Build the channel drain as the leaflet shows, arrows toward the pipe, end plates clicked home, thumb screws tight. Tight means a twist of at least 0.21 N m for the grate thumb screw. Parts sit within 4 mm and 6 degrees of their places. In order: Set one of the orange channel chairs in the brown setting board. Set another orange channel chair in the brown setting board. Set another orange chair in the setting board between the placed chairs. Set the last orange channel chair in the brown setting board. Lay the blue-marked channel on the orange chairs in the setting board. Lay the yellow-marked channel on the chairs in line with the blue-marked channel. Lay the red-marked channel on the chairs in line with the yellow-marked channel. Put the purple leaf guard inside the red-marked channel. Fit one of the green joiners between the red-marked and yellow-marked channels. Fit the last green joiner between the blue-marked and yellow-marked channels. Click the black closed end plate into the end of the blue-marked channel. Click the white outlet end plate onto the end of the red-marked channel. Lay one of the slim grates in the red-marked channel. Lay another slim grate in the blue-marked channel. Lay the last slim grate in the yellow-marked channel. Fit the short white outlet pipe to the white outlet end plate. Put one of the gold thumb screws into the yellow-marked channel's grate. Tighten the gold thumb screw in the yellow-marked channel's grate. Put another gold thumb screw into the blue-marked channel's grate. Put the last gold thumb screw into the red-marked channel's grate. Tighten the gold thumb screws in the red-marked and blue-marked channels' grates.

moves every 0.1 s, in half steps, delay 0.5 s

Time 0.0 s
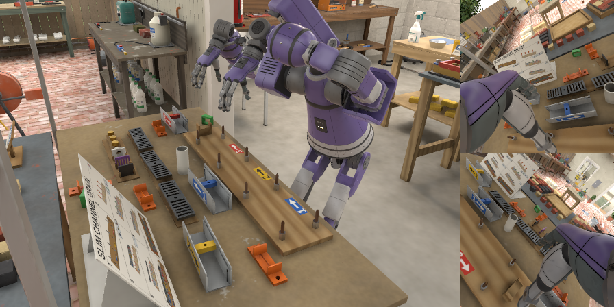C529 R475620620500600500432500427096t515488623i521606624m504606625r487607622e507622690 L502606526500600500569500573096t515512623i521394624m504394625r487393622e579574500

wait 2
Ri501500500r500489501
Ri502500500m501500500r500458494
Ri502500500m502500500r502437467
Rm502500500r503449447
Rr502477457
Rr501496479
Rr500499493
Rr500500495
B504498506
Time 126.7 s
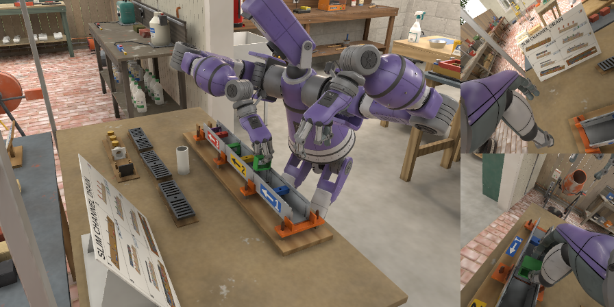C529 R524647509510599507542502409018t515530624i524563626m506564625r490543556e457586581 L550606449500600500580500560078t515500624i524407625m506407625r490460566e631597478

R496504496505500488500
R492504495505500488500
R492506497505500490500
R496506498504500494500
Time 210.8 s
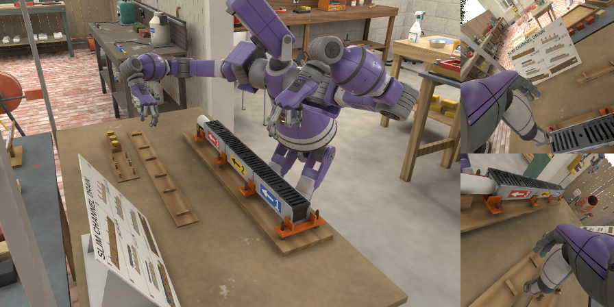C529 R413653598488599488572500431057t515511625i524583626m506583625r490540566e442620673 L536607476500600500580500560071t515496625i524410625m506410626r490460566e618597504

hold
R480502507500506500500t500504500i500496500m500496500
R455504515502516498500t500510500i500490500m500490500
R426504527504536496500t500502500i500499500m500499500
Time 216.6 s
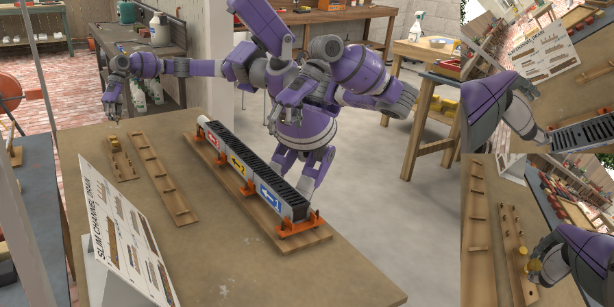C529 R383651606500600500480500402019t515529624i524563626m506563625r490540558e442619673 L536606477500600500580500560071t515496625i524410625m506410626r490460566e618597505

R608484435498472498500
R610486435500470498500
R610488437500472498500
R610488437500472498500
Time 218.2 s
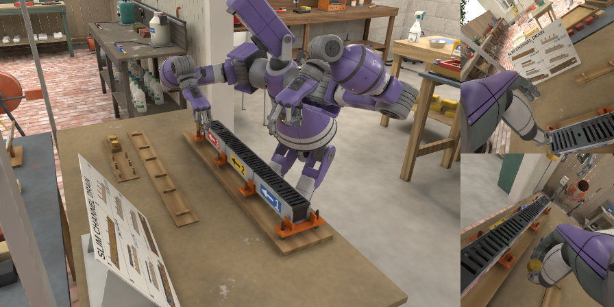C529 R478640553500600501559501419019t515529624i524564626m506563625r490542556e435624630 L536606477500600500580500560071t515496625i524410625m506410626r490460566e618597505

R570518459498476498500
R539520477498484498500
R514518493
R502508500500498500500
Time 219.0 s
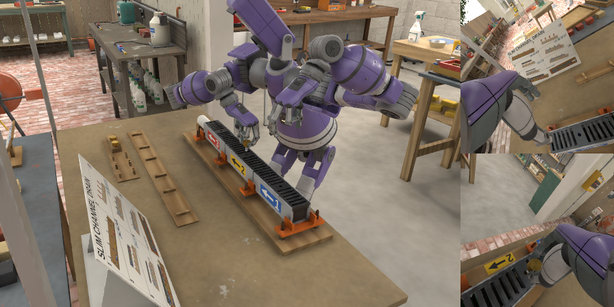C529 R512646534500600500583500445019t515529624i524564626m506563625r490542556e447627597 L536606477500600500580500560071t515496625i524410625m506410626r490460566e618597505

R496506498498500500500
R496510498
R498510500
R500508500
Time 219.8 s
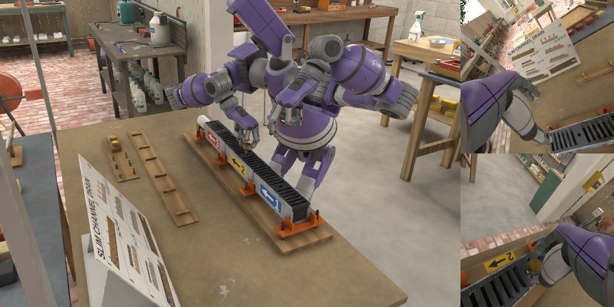C529 R511648534500600499583500445019t515529624i524563625m506563625r489543556e447628598 L536606477500600500580500560071t515496625i524410625m506410626r490460566e618597505

hold
hold
R500502500
R500506498
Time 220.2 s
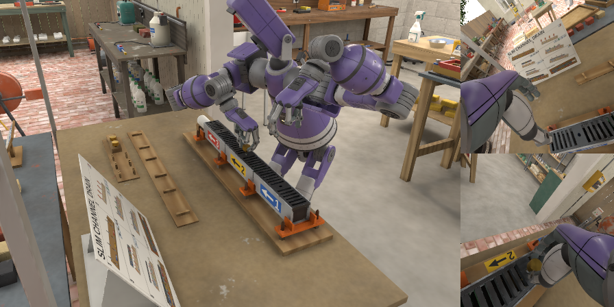C529 R511649534500600499583500445019t515529624i524563625m506563625r489543556e447629598 L536606477500600500580500560071t515496625i524410625m506410626r490460566e618597505

R500508498
R500508500
R500506502
R500504500500502500500
R500502500500514498500
R500502500500534498500
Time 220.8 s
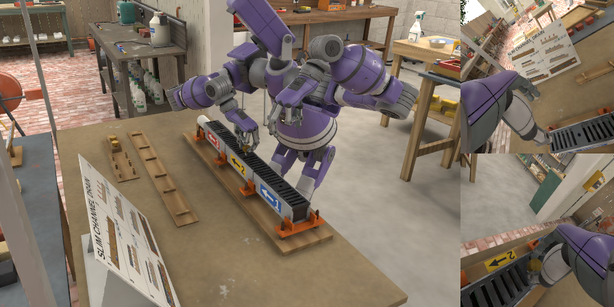C529 R511650533500600499583500445019t515529624i524563625m506563625r489543556e447629598 L536606477500600500580500560071t515496625i524410625m506410626r490460566e618597505

R500500500500568500500
R500500502502596502500
R500500502500612500500
R500500500500618500500
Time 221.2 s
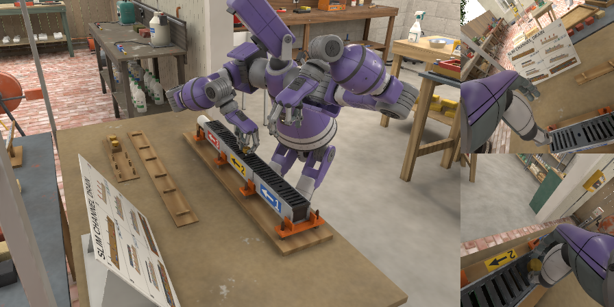C529 R511652533500600500582500443019t515529624i524563625m506563625r489543556e447630599 L536606477500600500580500560071t515496625i524410625m506410626r490460566e618597505

R502500500500616498500e540476433
R502500500500614500500e545434425
R502500500500618500500e555390422
R502500500502618500500e570374427
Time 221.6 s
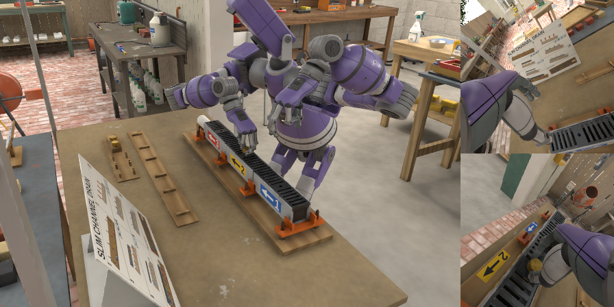C529 R511652534500600500540500408019t514529624i524564625m506564625r489543556e446628599 L536606477500600500580500560071t515496625i524410625m506410626r490460566e618597505

R502500500502618500500e582376437
R500500500502618502500e591384452
R500500500502620502500e586422460
R500500500502618500500e574458467
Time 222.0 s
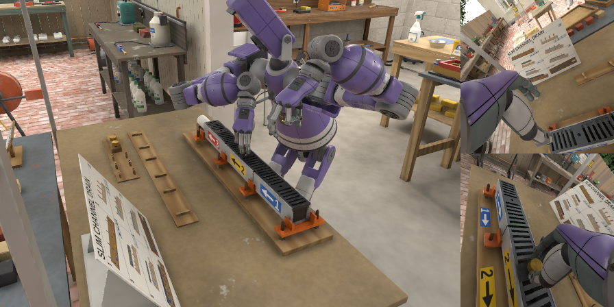C529 R511652534501600500456500410019t514529624i524563625m506564625r489543556e456615584 L536606477500600500580500560071t515496625i524410625m506410626r490460566e618597505

R500500500500578500500
R500500500500534500500
hold
hold
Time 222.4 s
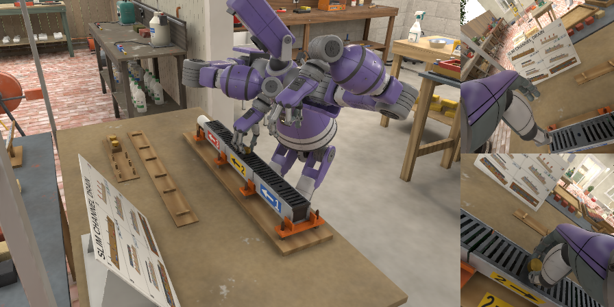C529 R511652534500600499403500477019t514529624i524563625m506564625r489543556e473592574 L536606477500600500580500560071t515496625i524410625m506410626r490460566e617597505

R500500500500494500500t504514496i499491497m500494498
R500500500500488500500t501506499i499496499m500498499
R500500498500478500500t499500500i500501500m500501500
R500500498500462500500t499499500
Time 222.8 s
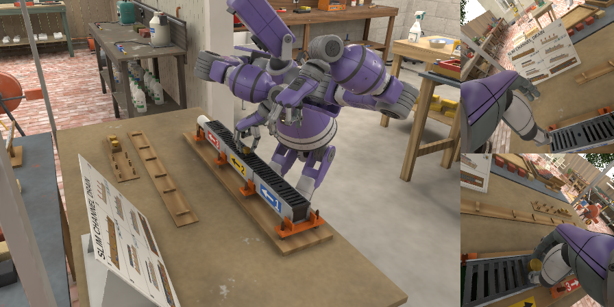C529 R511652533500600500403500523019t514529624i524563625m506564625r489543556e479591571 L536606477500600500580500560071t515496625i524410625m506410626r490460566e618597505

R500500498500432500500t499499500i500502500m500502500
R500500500500406500500t500498500i500502500m500502500e456478535
R502500500500392500500t500496500i500504500m500504500
R502500500500388500500
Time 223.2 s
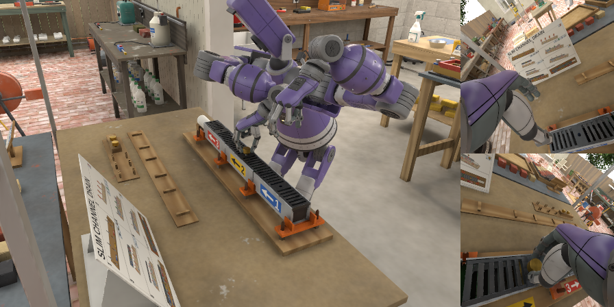C529 R511652534500600500401500517020t514528624i524564625m506564625r489543556e478590572 L536606477500600500580500560071t515496625i524410625m506410626r490460566e618597505

R500500502500388500500t500498500r500499503e420504567
R500500502500386500500t501500500i500501500r501498506e419508577
R500500502500388498500r501497507
R500500500500390498500r500498506e433526578
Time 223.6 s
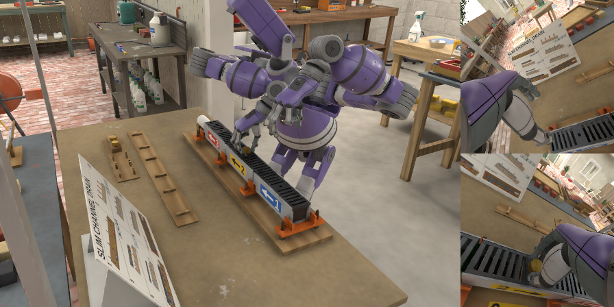C529 R512652533500600500407500462025t514526624i524566625m506567625r489543556e469587578 L536607477500600500580500560071t515496625i524410625m506410626r490460566e618597505

R498500500500400498500r500499504e454514565
R498500500500408500500e477484550
R500500500500416498500e492476531
R500498496500422498500r500500501
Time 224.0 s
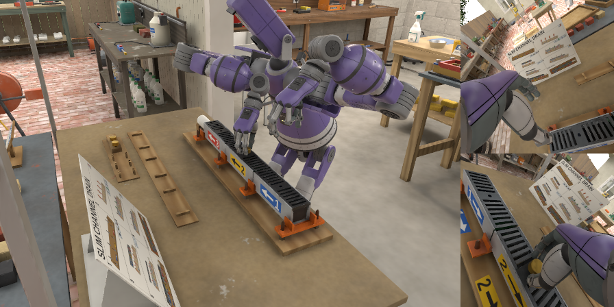C529 R512652533499600500467500405031t514523624i524569625m506569625r490542560e452589593 L536606477500600500580500560071t515496625i524410625m506410626r490460566e618597505

R498498496500426498500
R498502498500422498500
R498502500500414500500
R500500500500406500500e515564453
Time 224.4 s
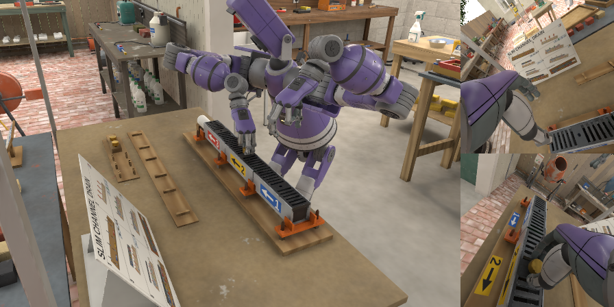C529 R512652534499600500539500408031t514524624i524569625m506569625r490540565e446588604 L536606477500600500580500560071t515496625i524410625m506410626r490460566e618597505

R502500500500396500500
R500500500500390502500e547534427
R500502500500386502500
R500500500500386502500e573506419
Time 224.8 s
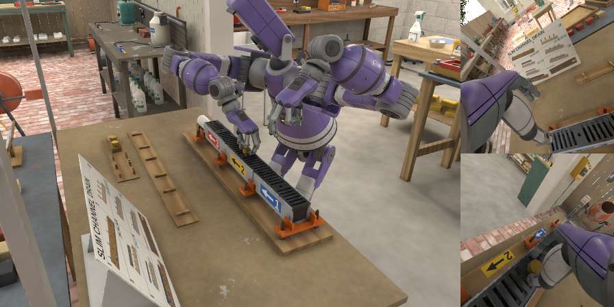C529 R512652534500600500583500444031t514524624i524569625m506569625r490540566e444600601 L536606477500600500580500560071t515496625i524410625m506410626r490460566e618597505

R500500500500386502500
R500500500498396502500e574476439
R500502500500436502500
R498500500500476504500
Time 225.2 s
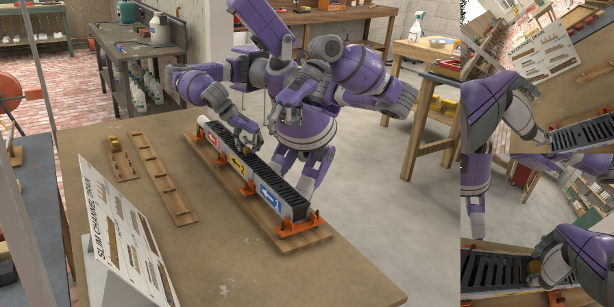C529 R512652534500600500598500518031t514524624i524569625m506569625r490540566e454609587 L536607477500600500580500560071t515496625i524410625m506410626r490460566e618597505

hold
hold
R500500498498504502500t501503500i500497500m500497500e498490502
R500500498498506502500t501506500i500495500m500495500
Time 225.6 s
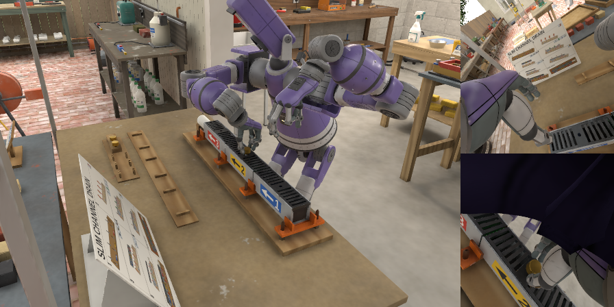C529 R512651534501600500558500582031t514524624i524569625m506570625r490540566e467606575 L536606477500600500580500560071t515496625i524410625m506410626r490460566e618597505

R500500500500506500500m500495500
R500502500500506500500t500501500i500495500m500495500
R500502500500510500500t500500499i500495500m500495500
R500500500500512500500t500502500i500499500m500499500
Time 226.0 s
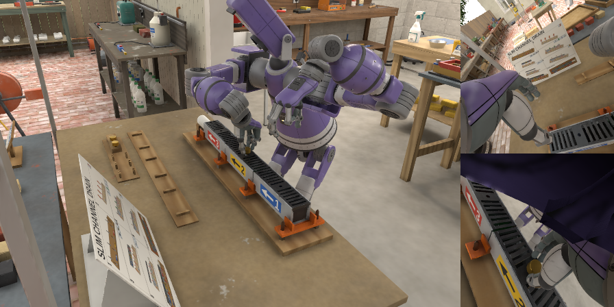C529 R512652534500600500554500584030t514524624i524569625m506569625r490540566e468605574 L536606477500600500580500560071t515496625i524410625m506410626r490460566e618597505

R500500500500520500500t501509498i499498499m500498499r500500499
R500502500500534500500t502516496i499495498m500495497r500500497
R500502500500564500500t502520494i499492497m500492496e454496539
R500500500500590498500r500500497
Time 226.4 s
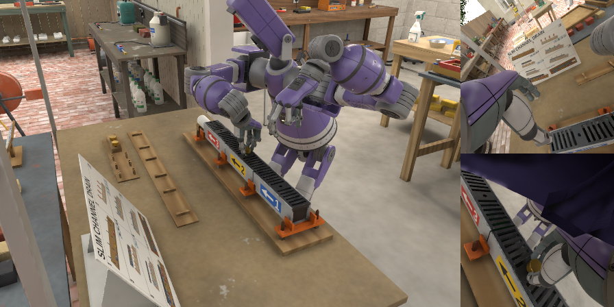C529 R512652534499600499558501582023t515526625i524564626m506564626r490540566e467605575 L536606477500600500580500560071t515496625i524410625m506410626r490460566e618597505

R500500502500604498500t503518495i498492498r500500497e430486573
R500500502500608498500
R500500500500608500500r500500497
R500500500498606498500e463446573
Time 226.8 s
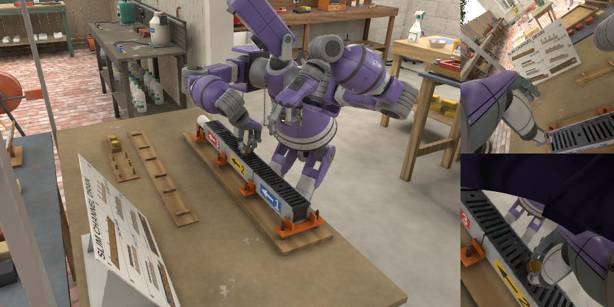C529 R512652533499600500574501567020t514528624i524563625m506563625r490540564e461605579 L536606477500600500580500560071t515496625i524410625m506410626r490460566e618597505

R500500502498600498500t505518495r500501497
R502500502498592498500e505406544
R502500500500580498500e532388524
R502500500500566498500i499491497r500501499
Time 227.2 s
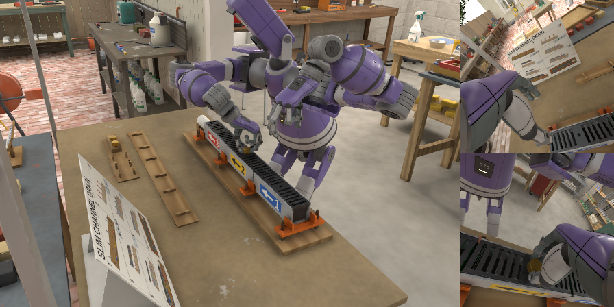C529 R512652533499600500600501498019t513528624i524563625m507563625r490540561e448601594 L536606477500600500580500560071t515496625i524410625m506410626r490460566e618597505

R502500502500558500500e550414503
R502502502500558502500e532456496
R502502502500566502500r500501499e503508486
R502502500500580500500e490538473
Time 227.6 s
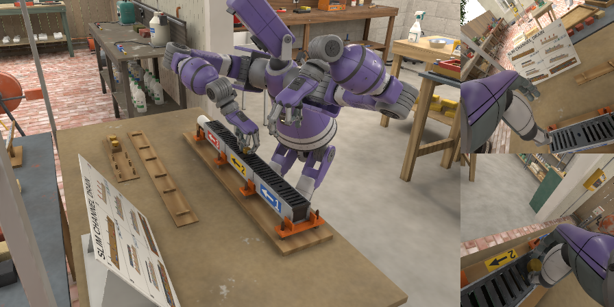C529 R512652533500600500573500432019t514529624i523563625m506563625r490541558e449581604 L536606477500600500580500560071t515496625i524410625m506410626r490460566e618597505

R500500498498590500500
R500500496498598502500e536514438
R502500496500606502500
R500500496500610502500
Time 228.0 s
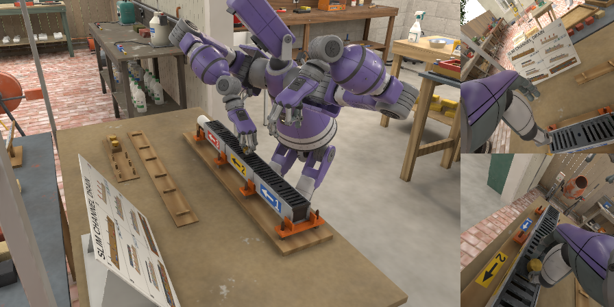C529 R512652534500600500536500407019t514529624i524563625m507563625r490542557e455572604 L536606477500600500580500560071t515496625i524410625m506410626r490460566e618597505

R500500496500608502500
R500500496498610502500e557544426
R500500496500608502500e535588428
R500500498502610502500
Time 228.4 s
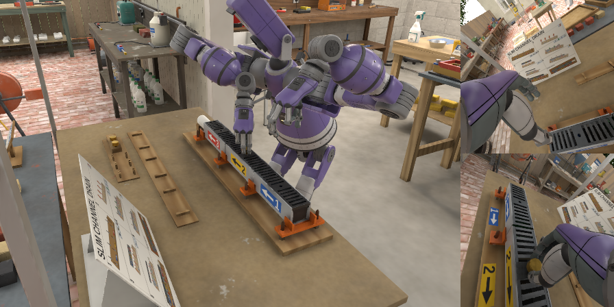C529 R512652534501600500469500405019t515529624i524563625m507563625r490543556e461575592 L536606477500600500580500560071t515496625i524410625m506410626r490460566e618597505

R500500500502592502500
R500500500500548502500
R498500500500516502500t506518495
hold
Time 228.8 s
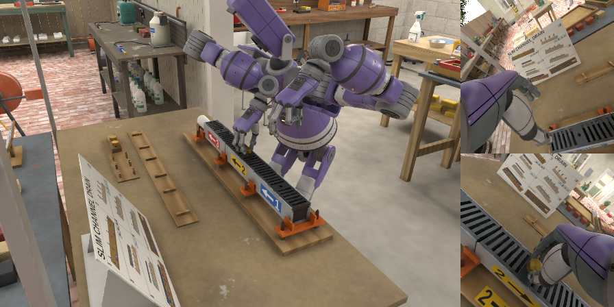C529 R512652533501600499410500456019t514529624i524563625m507563625r490543556e472584577 L536606477500600500580500560071t515496625i524410625m506410626r490460566e618597505

hold
R500500498502494502500t502511497i499495498m499496498
R500500498500488502500t500502500i500499500m500499500
R498500498500478500500t499499500i500501500m500501500
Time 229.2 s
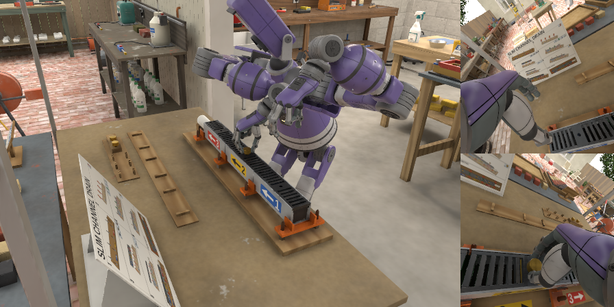C529 R512652533500600499400501507019t514529624i524563625m507563625r490543556e477589573 L536606477500600500580500560071t515496625i524410625m506410626r490460566e618597505

R498500498500462500500t499498500i500501500m501502500
R500500498502434500500t500498500i500502500m500502500
R500500500502406500500t500498500i500503500m500503500
R500500500500396500500t500497500i500504500m500504500e437490550
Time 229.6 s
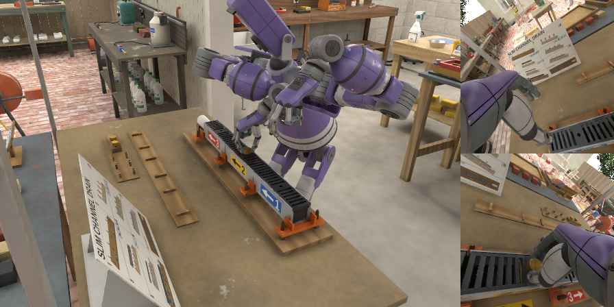C529 R512652534500600499400500505020t516528624i524564625m506563625r490543556e477588573 L536606477500600500580500560071t515496625i524410625m506410626r490460566e618597505

R500500502498394500500
R502500502500394500500t500499500r500499504
R500500500500392500500m500501500r500498506e425518575
R500500500500394500500m500501500r500497507
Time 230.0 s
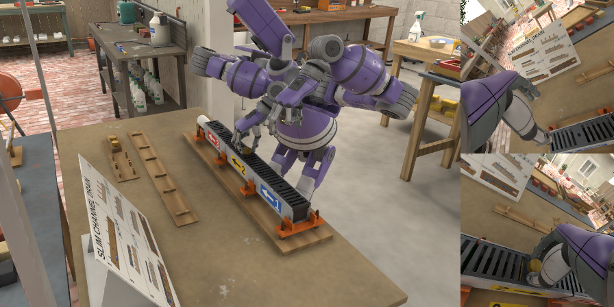C529 R512652533500600500406500467025t515525625i524566625m506565625r490543556e470587578 L536606477500600500580500560071t515496625i524410625m506410626r490460566e618597505

R500500502500396500500r500499505e444522570
R500500500500402500500r500500504e460516557
R498500498500412498500e476506540
R498500498502418498500
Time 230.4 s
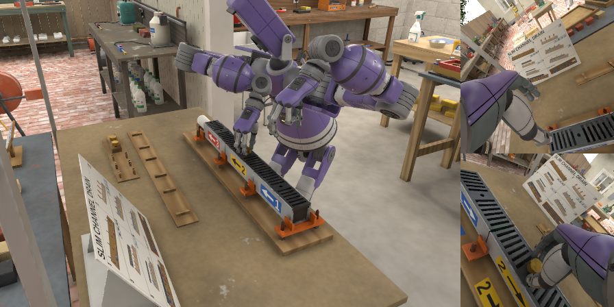C529 R512652533500600500459500409031t515523625i524569625m507569625r490542558e454588591 L536606477500600500580500560071t515496625i524410625m506410626r490460566e618597505

R498500498502420498500r500500501
R500500500500422498500e493540490 Le500500500
R498500500500416500500
R500500500500406502500
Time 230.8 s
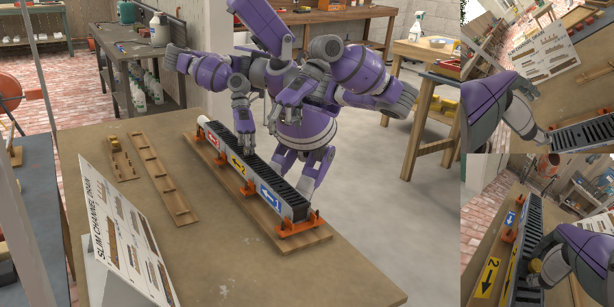C529 R512652534499600499532500405031t515523625i524569625m507570625r490540565e445591603 L536606477500600500580500560071t515496625i524410625m506410626r490460566e618597505

R500502500500400500500
R500500500500394500500e542540431
R500500500500392500500
R500500500500394502500e565506424
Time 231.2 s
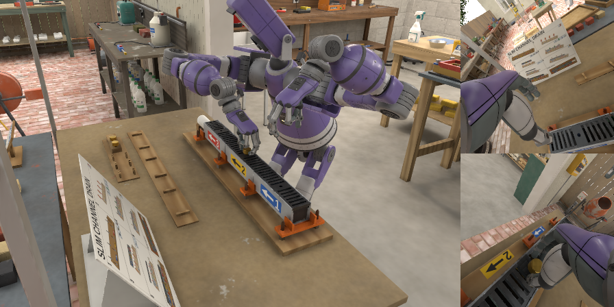C529 R512652534500600500580500439031t515523625i524569625m507570625r490540566e444600602 L536606477500600500580500560071t515496625i524410625m506410626r490460566e618597505

R500500500500392502500
R500502500500390504500e578480433
R500502500500414504500e561470454
R500498498500458504500
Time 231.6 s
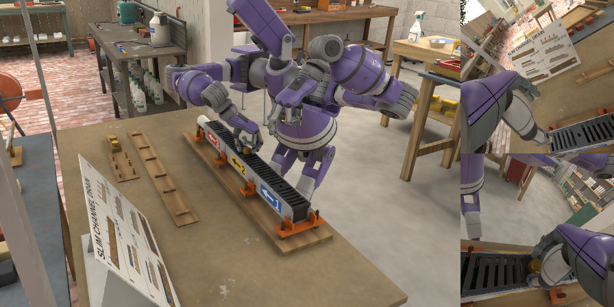C529 R512652534500600499599500510031t515523625i524569625m507570625r490540566e452609588 L536607477500600500580500560071t515496625i524410625m506410626r490460566e617598505

hold
hold
hold
Rt500506500i500495500m500496500
